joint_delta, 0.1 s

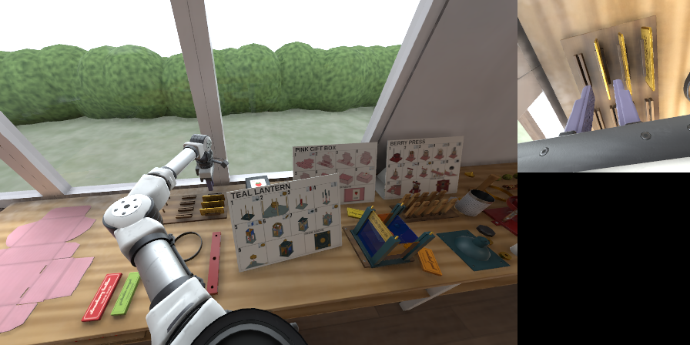R joints -45 90 92 66 89 89 70, 866 139 120, -1 0 -100, -100 1 1, 26. Torso joints 671. Base. Head -7 39. Camera 255 -11 674, 77 -9 -63, -12 -99 0

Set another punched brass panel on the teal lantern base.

R501486510495511482505500 B500500500 E499500
